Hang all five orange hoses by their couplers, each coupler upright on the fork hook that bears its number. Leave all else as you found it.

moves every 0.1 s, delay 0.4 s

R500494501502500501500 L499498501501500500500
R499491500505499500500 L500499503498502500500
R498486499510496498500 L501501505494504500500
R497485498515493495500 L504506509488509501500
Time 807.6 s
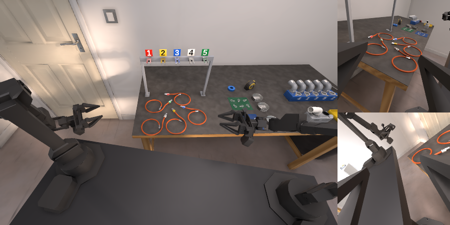C548 R559620351402508519521542588066 L417632373584508553553503415066

R498485497521490491500 L506511513482512502500
R500490496525487486500 L510517518475515505500
R503495496528484482500 L513521523469517509500
R506498497531482480500 L518525529466517514500
R509499499532481479494 L522528533465515518494
R513500502532481478500 L528530537468512523500
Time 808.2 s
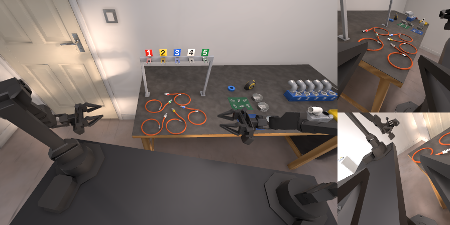C548 R558620349402511515518535592066 L418634374587512548549495413066

R516500505532482477495 L532531541471508528494
R519500509532482477500 L539530545477505531500
R522500512532481477495 L546529549483501533495
R525499514532481476500 L554525552492498533500
R528498516531481476495 L559520554501496531495
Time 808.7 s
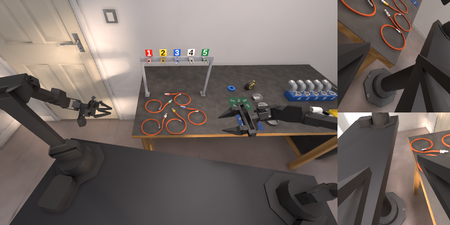C548 R560622347406534499499498600060 L424644383590539517534457416060

R531495517531481475500 L565513554509494527500
R533493518530481474495 L570506553514493522496
R535489521529481473500 L574498549518493516500
R537485525529481472500 L578491544521495510500
R540481528528481471500 L580486538522496505500
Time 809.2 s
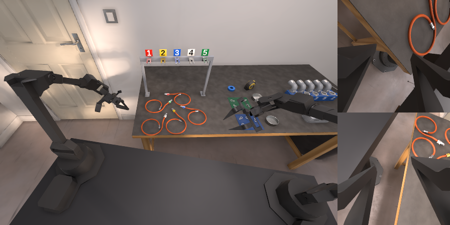C548 R569627349425566495463464586045 L443658402563578496556452432045

R543477530527482471500 L582483533522497500500
R543474529525484472500 L580484526521498497500
R540472527522486474500 L574487520518499495500
R533473523519489478500 L561492514515500494500
R525475518515492483500 L545497511
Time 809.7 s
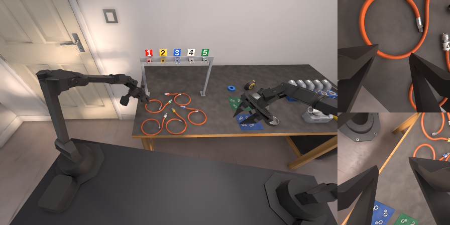C548 R583627357455589507429459557040 L470661419542589517572479433041

R516478513511495489500 L529497510507500496500
L516495509
hold
hold
R498486503504498500500 L506487505
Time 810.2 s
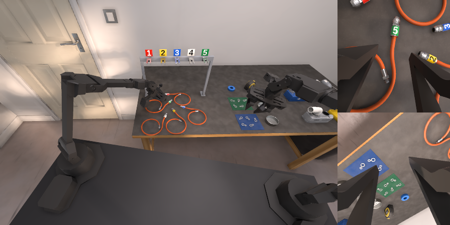C548 R599622366485596525409477534040 L496661424544583535573490432041

R498487503504496500500 L500484505502499497500
R497489503504493499500 L493480505500497496500
R497492503504488498500 L489473508499494494500
R497494503504483496500 L488468511498493492500
R497495503504479495500 L498476514500494492500
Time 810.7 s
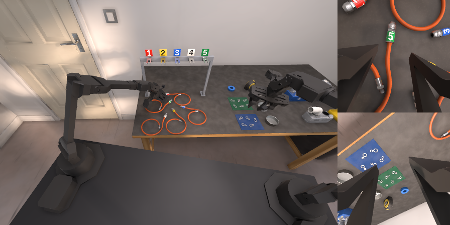C548 R601621368490596527407481532040 L498663425544582536573491432041

R497495503504479494500 L509490514
R497495503503482495500 L515497512
R497495502503487496500 L515501510
L513497506502500497500
R498494503
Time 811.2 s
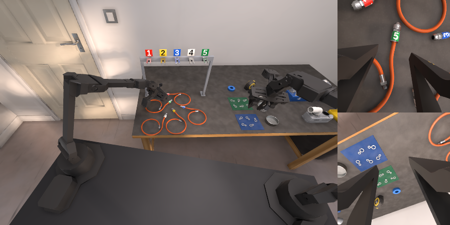C548 R601621368490596527402485515040 L495661427545582535576485437041

hold
hold
L510497506503501497494
L514507508503500498490
L517513510503500498500
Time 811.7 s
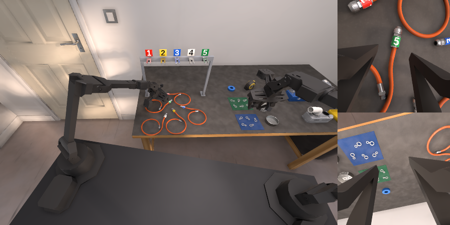C548 R601621368490596527400490499040 L498664429546581536577484438041

L520513511503500498497
L520508510
L518504510503500497500
L514499509
L512496508
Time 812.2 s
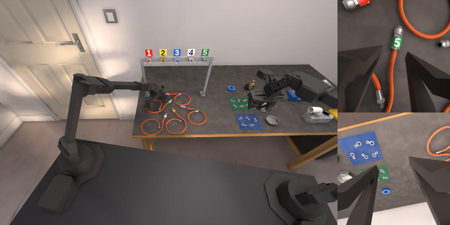C548 R601621368490596527400491498040 L499669430546581536577483438031

L510492507502500497500
hold
L507492504502500498494
hold
L507491503502500498478
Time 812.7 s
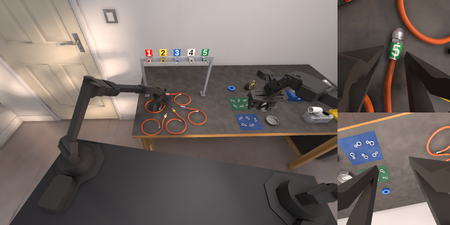C548 R601621368490596527400491498040 L503675432546581536577483438028

hold
hold
hold
hold
hold
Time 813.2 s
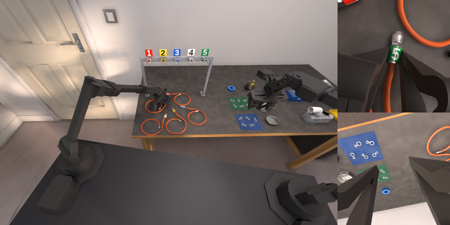C548 R601621368490596527400491498040 L503675433547580536577483439014

R496492502504497501500 L504479500501499497500
R493490501506496502500 L502466498499497495500
R488488502508493503500 L504449496494494489500
R483486503511491503500 L508432495489490481500
R479484506513488503500 L517421494484486472500
R476483507514487503500 L523418492479485466500
R474482508515486504500 L530416491477486461500
R473481507516487504500 L534413490477488458500
R472479507517487505500 L535409492479491455500
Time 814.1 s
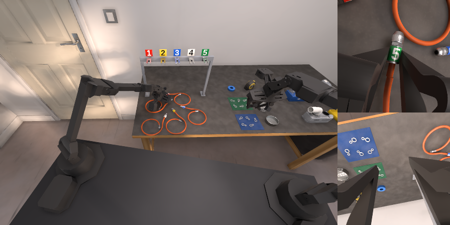C548 R599620369488594531401489492040 L504669430550580532579473444014

R472478507517487505500 L535406491481494453500
R471476506517487505500 L538409487486498452500
R471475505517488506500 L540414481492502452500
R470472504517488506500 L540420472504505454500
R471470504517488507500 L539429463517507457500
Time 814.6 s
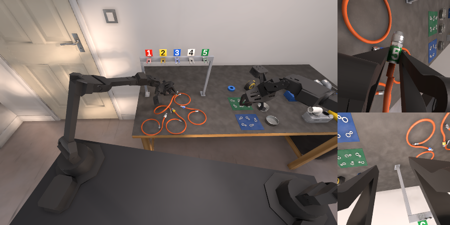C548 R589617372478587544404489474040 L515646425578559520562426474014

R472468504517489507500 L536441460528505463500
R473467504518489507500 L532448461536502468500
R472467502518490508500 L526456463540498473500
R472467501518490508500 L522463463542494476500
R471469500518491508500 L519466465543491478500
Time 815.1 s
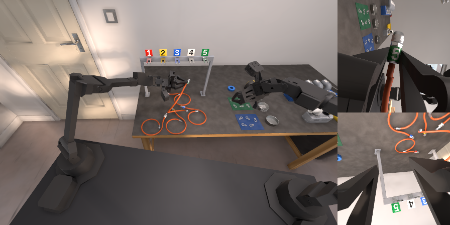C548 R579612374466577554410490458040 L528621420598511514514403479014

R470471501517491507500 L518469465543488479500
R468470502517492508500 L517472466542486481500
R468471505517493508500 L515474467541484481500
R470476509514494507500 L512476469537483483500
R474482511512496506500 L509478473532484484500
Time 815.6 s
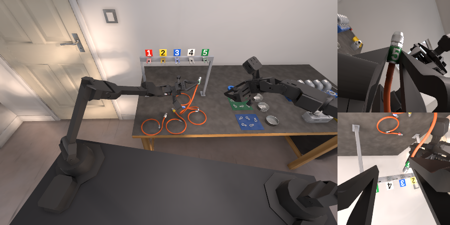C548 R569603376452562562418494443040 L540609404595471507483429432014

R479486512 L507479479525487487500
R484488510 L505480485518490490500
R489489507 L502481491511494492500
hold
hold
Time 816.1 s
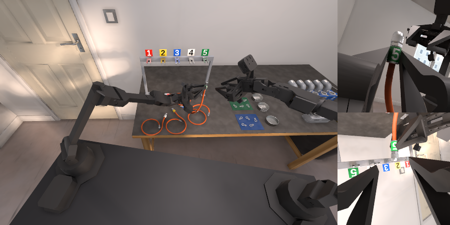C548 R558596377442545567424500435040 L546605392586450503492481402014

hold
R497486501
hold
hold
hold
